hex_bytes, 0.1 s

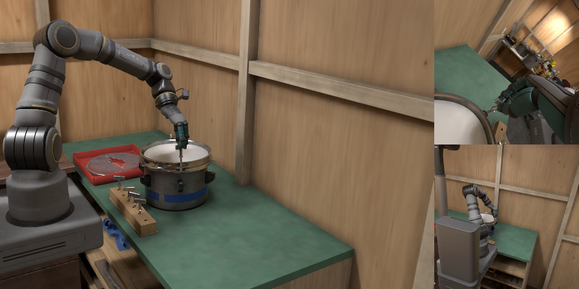R -92 401 1175, 9 99 -5, 44 -9 -90, 1, tips 12 31 104, 21 44 105, 5 46 105. Base. Camera 618, 1 32 95, 100 -2 0

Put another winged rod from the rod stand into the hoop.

7F97FD835800800800FFF800800800800800800800800800800800800
